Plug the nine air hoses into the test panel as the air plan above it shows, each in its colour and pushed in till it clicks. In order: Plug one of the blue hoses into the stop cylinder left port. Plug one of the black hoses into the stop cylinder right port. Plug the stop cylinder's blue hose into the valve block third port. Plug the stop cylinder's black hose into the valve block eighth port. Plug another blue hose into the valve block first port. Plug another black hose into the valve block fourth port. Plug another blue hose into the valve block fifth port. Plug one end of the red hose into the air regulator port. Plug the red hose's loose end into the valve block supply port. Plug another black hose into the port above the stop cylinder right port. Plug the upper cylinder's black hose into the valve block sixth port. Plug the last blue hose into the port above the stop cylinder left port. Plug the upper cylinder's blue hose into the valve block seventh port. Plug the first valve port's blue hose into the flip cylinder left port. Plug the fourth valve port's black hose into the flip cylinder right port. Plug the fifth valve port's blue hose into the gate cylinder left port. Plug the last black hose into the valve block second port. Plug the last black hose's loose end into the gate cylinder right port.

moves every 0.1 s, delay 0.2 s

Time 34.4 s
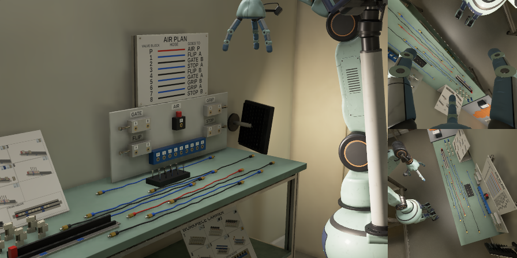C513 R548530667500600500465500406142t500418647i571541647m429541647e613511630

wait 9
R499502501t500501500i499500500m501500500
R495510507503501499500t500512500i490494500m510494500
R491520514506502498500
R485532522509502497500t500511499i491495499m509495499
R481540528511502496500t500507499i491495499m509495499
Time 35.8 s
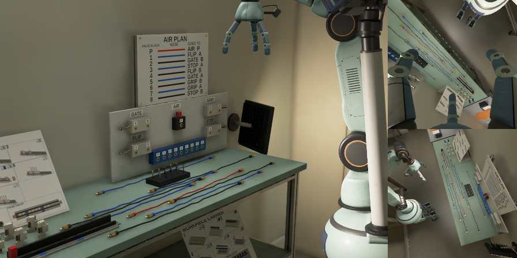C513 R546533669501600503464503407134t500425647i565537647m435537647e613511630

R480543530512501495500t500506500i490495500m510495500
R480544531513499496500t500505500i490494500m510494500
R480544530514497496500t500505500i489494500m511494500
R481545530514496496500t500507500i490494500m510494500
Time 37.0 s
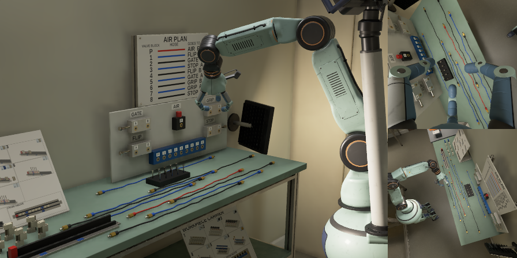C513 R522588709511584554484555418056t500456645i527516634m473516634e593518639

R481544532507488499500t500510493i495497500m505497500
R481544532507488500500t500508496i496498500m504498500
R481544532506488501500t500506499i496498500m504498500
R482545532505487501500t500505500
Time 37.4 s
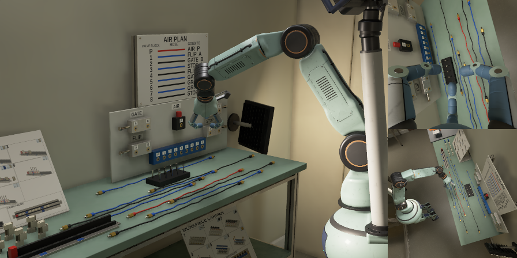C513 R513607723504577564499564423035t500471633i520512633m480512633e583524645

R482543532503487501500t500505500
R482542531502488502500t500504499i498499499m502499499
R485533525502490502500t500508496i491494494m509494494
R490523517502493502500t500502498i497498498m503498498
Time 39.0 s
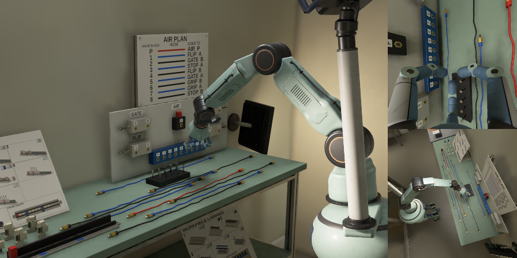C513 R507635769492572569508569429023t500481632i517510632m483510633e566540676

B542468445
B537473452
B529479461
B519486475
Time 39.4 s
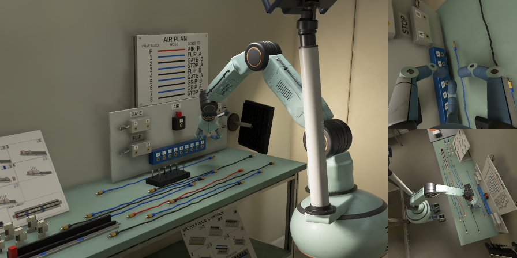C513 R521635808504572569496569428023t500481632i517510632m483510633e563540706

B508494489
hold
hold
hold
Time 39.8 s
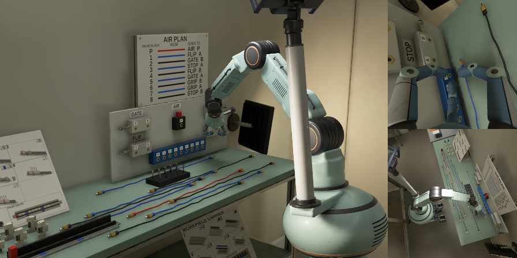C513 R528635822508572569492569428023t500481632i517510632m483510633e564540720

hold
hold
hold
hold
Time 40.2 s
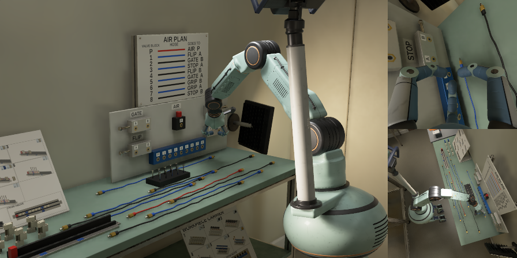C513 R528635821508572569492569428023t500481632i517510632m483510633e564540719

R498506502
R496513504
R493520505
R492523506
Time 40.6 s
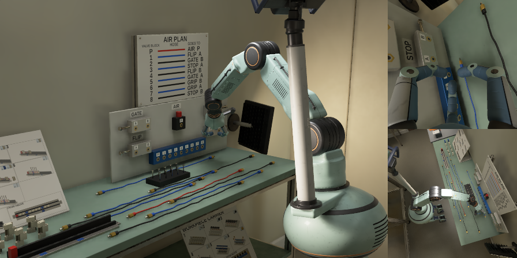C513 R527636821508572569492569428023t500481632i517510632m483510633e564541720

R491526507
R491526508
R491526508
R492524507
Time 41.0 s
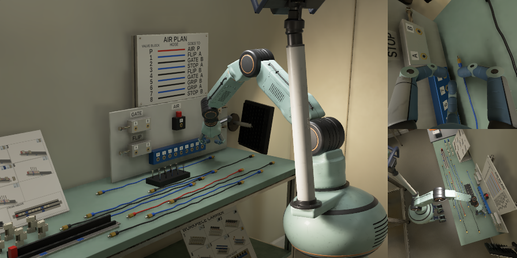C513 R524647824508572569492569428023t500481632i517510632m483510633e560548724

R494519505
R496513503
R498506502
hold
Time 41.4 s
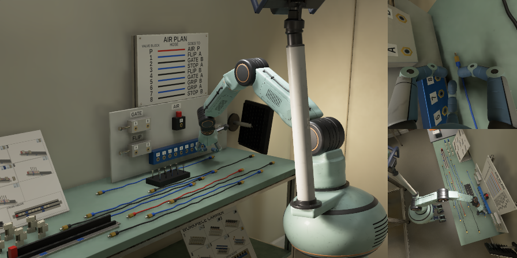C513 R521656827508572569492569428023t500481632i517510632m483510633e556557728

hold
R501507508500499500500
R503514516500498500500
R504520520500498500500
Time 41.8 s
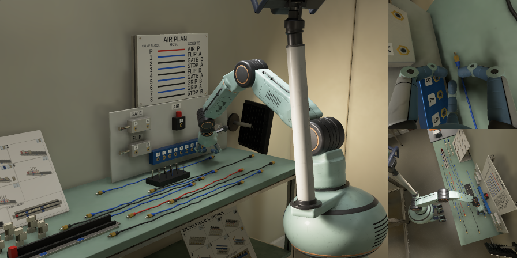C513 R520657827508572569492569428023t500481632i517510632m483510633e556558729

R504522519
R502518513
R501511506
R503505499499503501500
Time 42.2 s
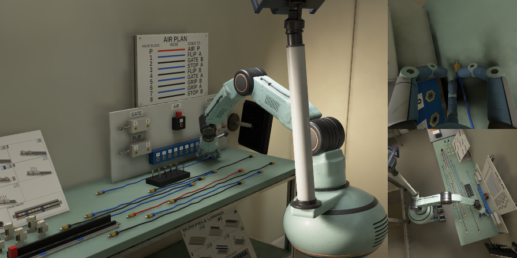C513 R522666835507572569493569428023t500481632i517510632m483510633e556567734

R507503494498507501500
R510503490497512500500
R513502487495516500500
R512502488495517501500i500503501m500502500
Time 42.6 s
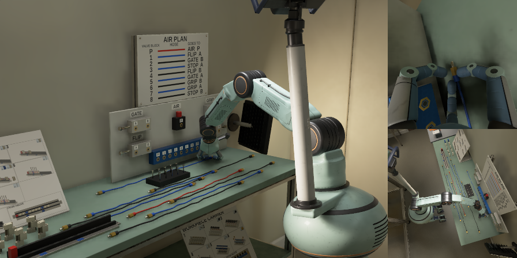C513 R524667835511574567487568427022t500481632i516508632m483508632e556569735

R510503490495517502500
R508503492495517502500i501503501m500502500
R506503494495517502500
R506503495495517502500i502504502m501502501
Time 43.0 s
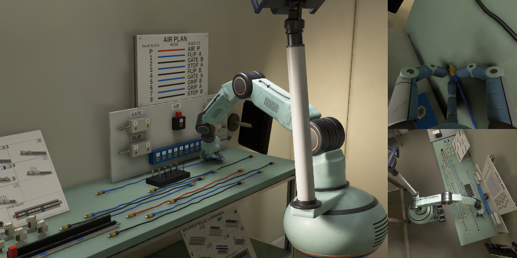C513 R529668830524579557468562428022t500481632i516508632m483509632e555570735

R505503495495516502500
R504503496495513502500
R503503497496509502500
R501503499498505501500
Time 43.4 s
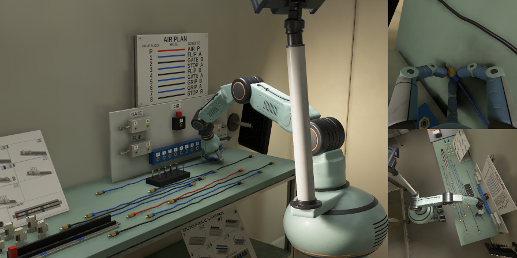C513 R531668827533583544449555434023t500481632i517509633m483510633e554575737

R499502499
R498502499i502503501
hold
hold
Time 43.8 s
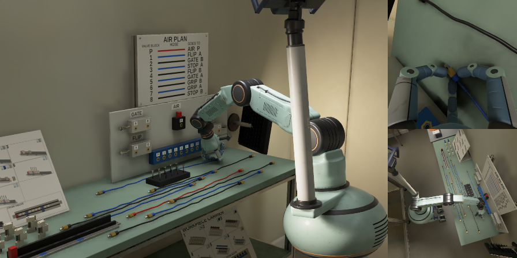C513 R531668827534585540444553436022t500481632i517509633m484510632e554577738

Rm499502501
R500503500i501503502
R498504500
R497506500t500505500i496500501m503499501
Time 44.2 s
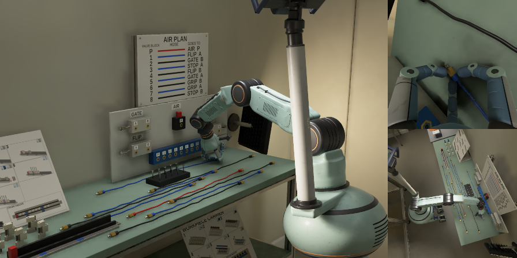C513 R531668827534585540444553436022t500481632i517510632m484509632e554578738

R497507500i496499501m503498501
R498507500i495499501m503498501
R500508500t500499500i495499500m504498500
Ri495499500m504498500
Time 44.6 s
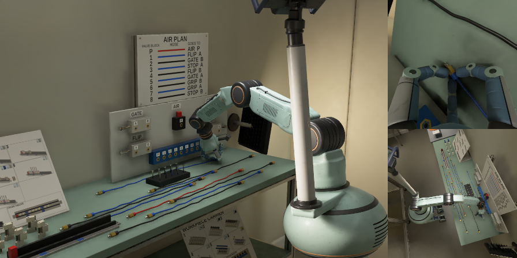C513 R530669827534585540444553436016t500484632i515507632m487507632e553579738

R501509500i499501500m501501500
R501508500t500504498i495500497m504500497
R501503500
R500498499i496501498
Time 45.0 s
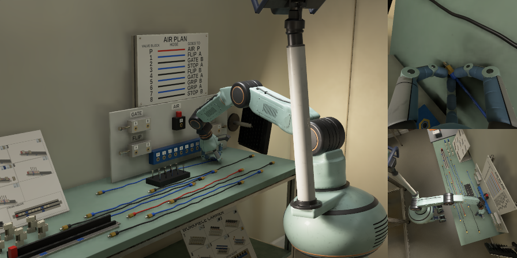C513 R530669827534585540444553436014t500482632i513504632m488504632e553579738

R498490498t500502500
R496482496i495499497m505500498
R496480496t500501500i494499497m505499497
R497483496t500502499i493498496m506498496
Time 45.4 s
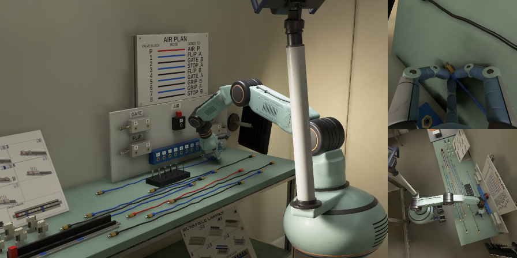C513 R530666826534585540444553436011t500486630i513505632m489505631e553578737

R498490497m507498496
Rt500503499i492497495
Ri491497495m508497495
Rt500502499i490497494m509497494
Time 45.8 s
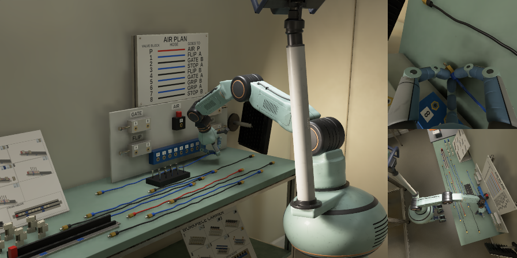C513 R528661825534585540444553436010t500487630i513505632m489505631e553573735

Rt500502499i490497493m510497493
Rt500502499i489496492m511497493
Rt500502499i488496492m512497492
Rt500503499i488496491
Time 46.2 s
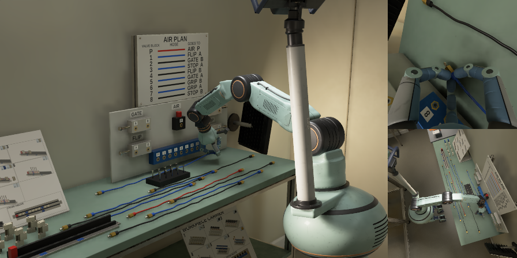C513 R528660825535585540444553436009t500488629i512505632m488504631e553573735

R500497500501495499500i487496491m513496492
R501494500502489499500
R501490500502483499500m513496491
R502488500503478499500m513497491
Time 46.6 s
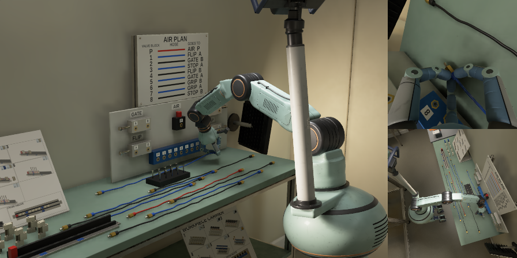C513 R528660825533584543448554434009t500489629i512505632m489504632e553572735

R502486500504475499500t500502499
R503486501504474499500i487496490
R504486502504474500500
R505486503504474501500
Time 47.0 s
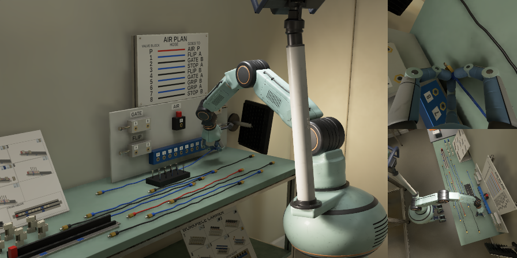C513 R529654825518581555473558423008t500489629i512505632m489504632e557559731

R505486504505475501500m514497490
R506487506505475502500
R506487507505475502500m514498490
R507487507506475502500
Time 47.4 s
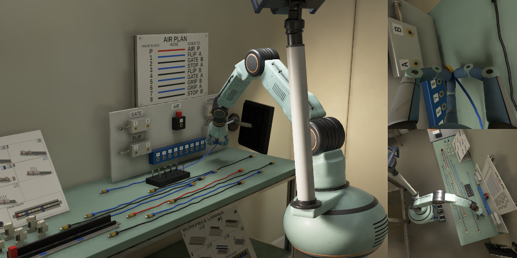C513 R530648827495577564503564423008t500489629i512505632m489504632e565548728

R507488507506476503500t500501500
R506488507507477504500i486496490
R506489507507477503500
R506490509507477503500
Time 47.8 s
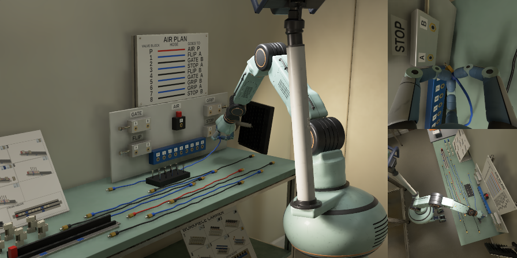C513 R532643830469571563528571435008t500489629i512505632m489504632e574543728

R506493509507477504500
R504497510508478504500m515499490
R499506512507481503500
R493517513505485503500
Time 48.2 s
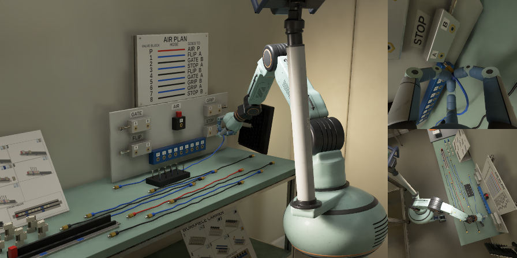C513 R533639833445562556544578456008t500489629i512505632m489504632e581543732

R491517511503489502500
R492510509503493501500t500501501
R495503505502497501500t500500501m515499489
hold
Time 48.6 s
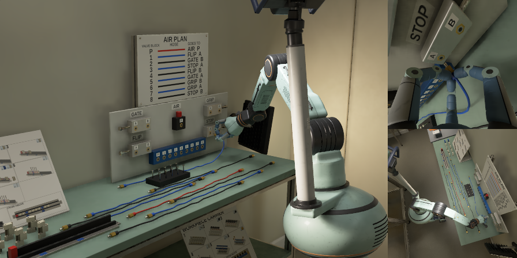C513 R530644838433557547549582470008t500489629i512505632m489504632e584553741

hold
R500500500
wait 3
R499499501
R498498502t500500501
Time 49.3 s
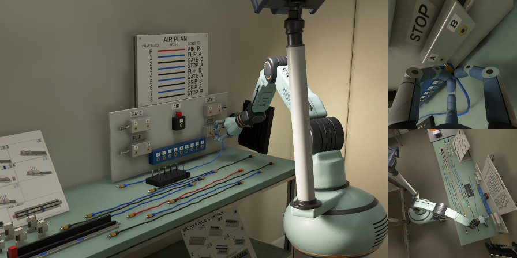C513 R529644838432556547549583472008t500489629i512505632m489504632e584556742

R498498502m516499489
R498498502
R497499504
R495500504
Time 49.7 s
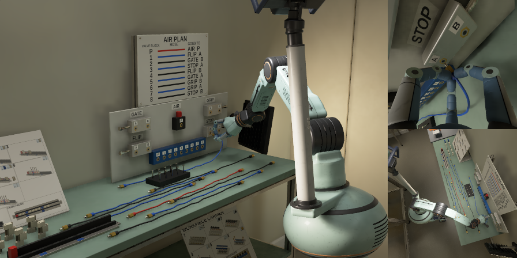C513 R528644839432556547549583472008t500489630i512505632m489504632e584556742

R496499503t500499501
R497497502
R496496502t500499502i486496489m515499489
R496495502t500503498i488495491m511495492
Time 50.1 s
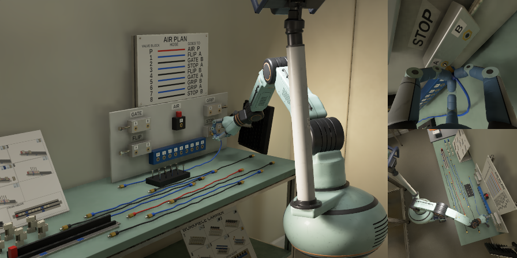C513 R527643840432556547549583472008t500489629i512505632m489505632e583557743

R496495503
R495496503
hold
R497499501t500501500m512496492
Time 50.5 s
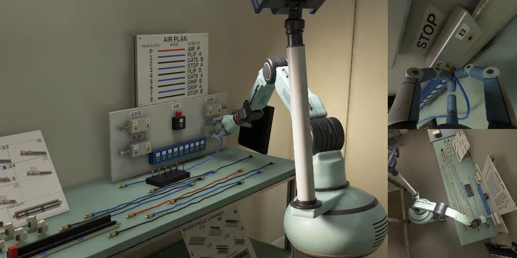C513 R527642841432556547549582472007t500490628i512506631m489504631e583557743

hold
hold
hold
R496499500t500503498i486493490m514495489
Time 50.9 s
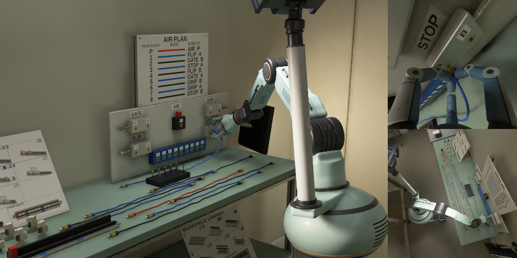C513 R526642841432556547549583472007t500491628i512506631m489504631e583557742

Rt500507496i481490485m519492484
R495499501t500507495i481490484m520492483
R494499502
R491499504t500507495i481489484m521492482
R489499507
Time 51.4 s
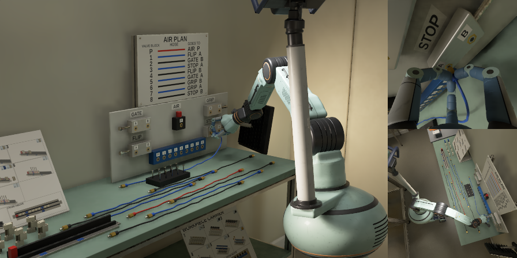C513 R526641841432556547549582472007t500491628i512506631m489504631e583556742

R487499508
R485499509m520490483
R486500508
R488500506
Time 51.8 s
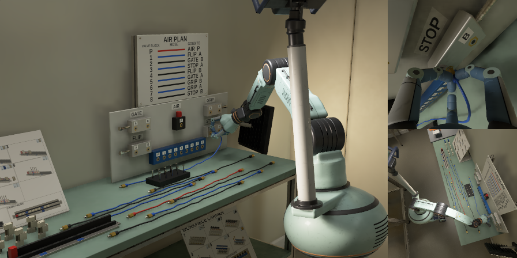C513 R525641843432557547549582471007t500492627i512508630m489505632e582558743

R493500502
R498500498
R498500498
R497500498
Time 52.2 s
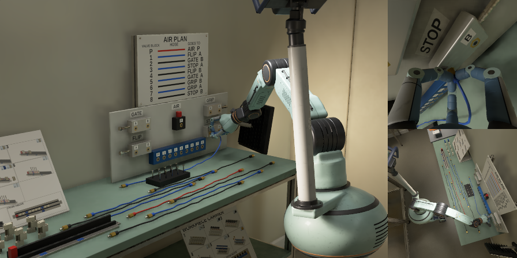C513 R524641843432556547549583472007t500493627i512508630m489505632e582558743

hold
hold
hold
hold
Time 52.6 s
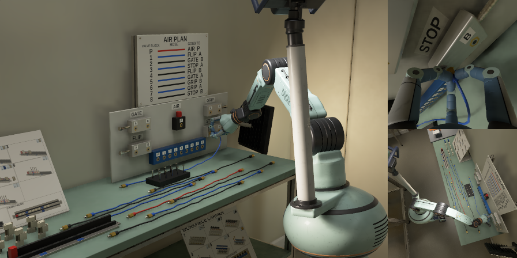C513 R525641843432556547549583472007t500491628i512507631m489503632e582558743

hold
hold
hold
R500500500500500500500
hold
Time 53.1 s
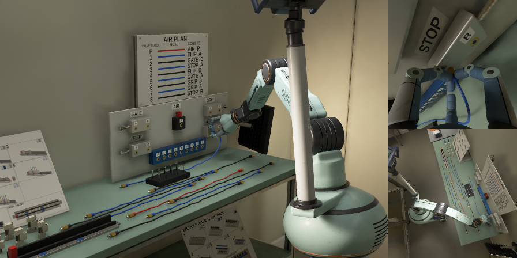C513 R525641843432556547549583472007t500491628i512507631m489503632e582558743

hold
hold
hold
R498500499t500504497i489494492m512496491
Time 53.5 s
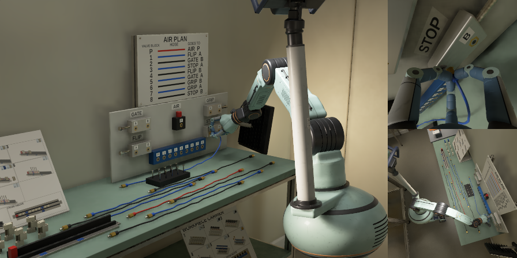C513 R525642843432556547549583472007t500491628i512506631m489503632e582558743

R497499498500499500500t500501500i499499500m501499500
Rt500498500i501501500m498501500
Rt500496500i503502500m497503500
Rt500495500i504502500m496504500
hold
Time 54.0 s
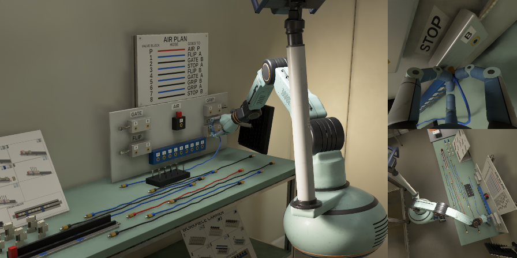C513 R524641842432556547549583472009t500490628i513507631m488502633e582557743

Rt500496501i502501500
Ri500499500
Ri499499500
hold
R501498499499503500500t500499501
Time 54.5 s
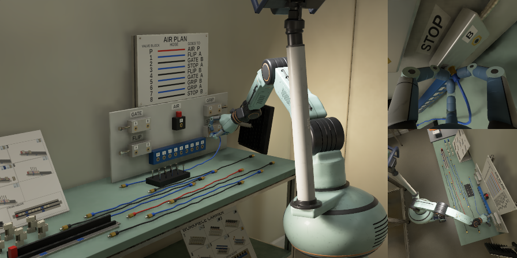C513 R524641842432556547549583472017t500485628i516509631m484506633e582557743

R505493496497508499500
R510487492496515499500t500499501m498502500
R517480489494523499500t500498502i501501501
R523474488494527499500t500498503m499503500
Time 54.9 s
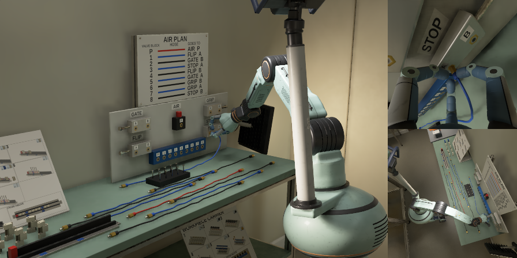C513 R526639841436558551546582466017t500484628i515508631m484506633e582555741

R528468489495529500500t500497503
R532469491495529500500i501501501
R532478493495528500500m500501500
R531492494493530500500
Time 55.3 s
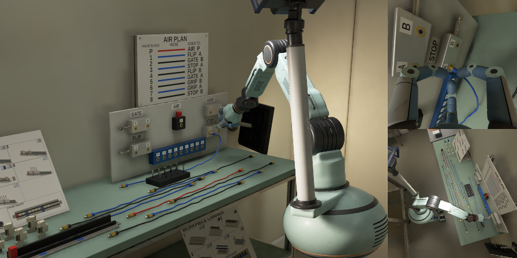C513 R537627837459562567528579445021t500482632i516509632m483509633e581540729

R532511494490534500500
R531530495487535499500
R528546496486535498500
R526555498485535498500
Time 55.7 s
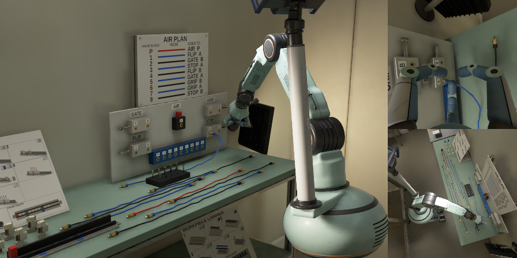C513 R552627834491570571498571430022t500481632i517509633m483509633e580534722

R524557501486534499500
R520549503489527499500
R514535505493517499500
R507518505497508499500
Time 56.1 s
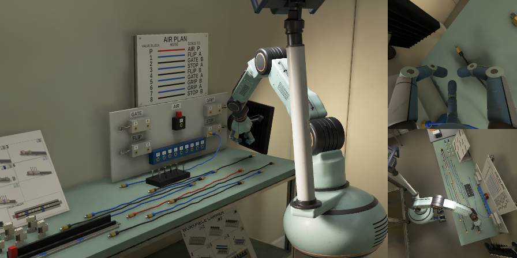C513 R564650833523583551462556426023t500481632i517509633m483510633e575547733

R502506502500503500500
R500501500
R500500500500500500500
hold
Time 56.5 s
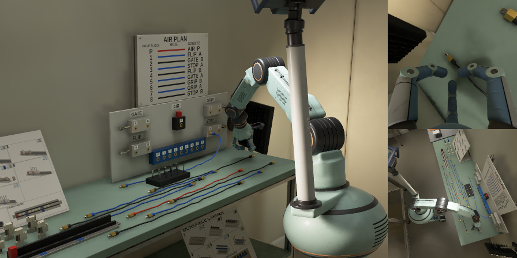C513 R566657835529585545453553429023t500481632i517509633m483510633e573556739

hold
R504508506
R508517511500501500500
R510524514500502500500
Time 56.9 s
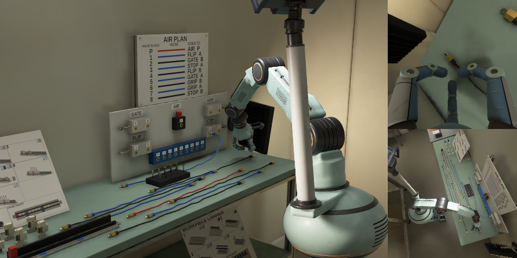C513 R567657835529585544454553429023t500481632i517509633m483510633e573557739

R510525513
R507519509
R504512505t500505501i496498500m505498500
R501506502
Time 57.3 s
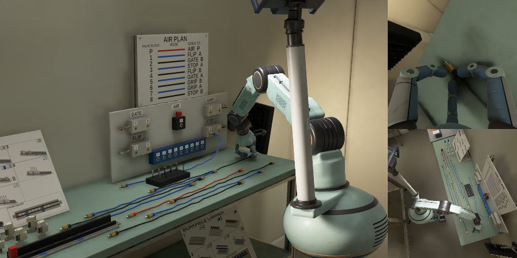C513 R571667840530585543452553430023t500481632i517509633m483510633e574565744

R500506500i496498500m504498500
R500506500t500499500i496498500m504498500
R500507500t500499500i500501500m504498500
R500507500m502499500
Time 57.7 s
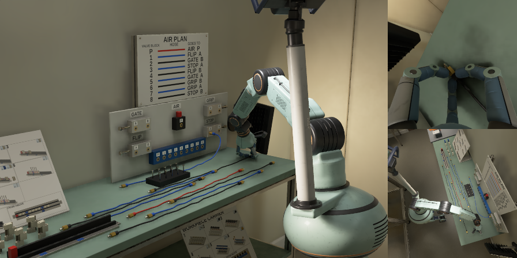C513 R571669841530585544452553430015t500484633i513507632m487507632e574568745

Rt500504498i495500497m504499497
R501502500
R500497499m503500498
R498489497i495499498m504500498
